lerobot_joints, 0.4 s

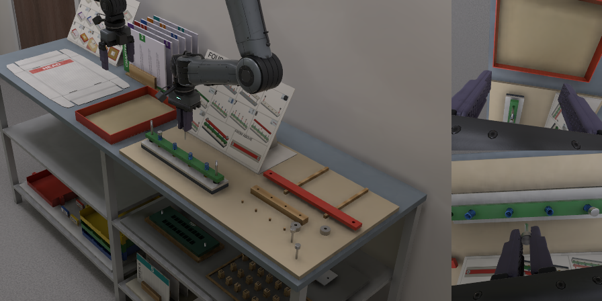R joints -5 36 -90 114 24 -77 58, 40 -78 172, 1 0 -100, -15 99 0, 14. L joints -44 78 -43 139 -4 -57 -6, 40 291 266, 0 0 -100, 100 0 0, 94. Torso joints 736. Base. Camera -1023 -1422 1145, 58 62 -53, 74 -67 2
{"right_j1.pos": -4.8, "right_j2.pos": 35.7, "right_j3.pos": -90.1, "right_j4.pos": 114.0, "right_j5.pos": 24.4, "right_j6.pos": -77.2, "right_j7.pos": 57.6, "right_grip.pos": 15, "left_j1.pos": -43.9, "left_j2.pos": 78.0, "left_j3.pos": -43.3, "left_j4.pos": 138.5, "left_j5.pos": -3.7, "left_j6.pos": -57.0, "left_j7.pos": -5.6, "left_grip.pos": 100, "t1.pos": 735.5, "forward.pos": 0.0, "left.pos": 0.0, "turn_left.pos": 0.0}

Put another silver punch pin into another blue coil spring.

{"right_j1.pos": -4.3, "right_j2.pos": 27.7, "right_j3.pos": -90.4, "right_j4.pos": 105.7, "right_j5.pos": 19.4, "right_j6.pos": -77.3, "right_j7.pos": 59.5, "right_grip.pos": 0, "left_j1.pos": -43.9, "left_j2.pos": 78.1, "left_j3.pos": -43.3, "left_j4.pos": 138.5, "left_j5.pos": -3.8, "left_j6.pos": -56.9, "left_j7.pos": -5.6, "left_grip.pos": 100, "t1.pos": 735.4, "forward.pos": 0.0, "left.pos": 0.1, "turn_left.pos": 0.0}
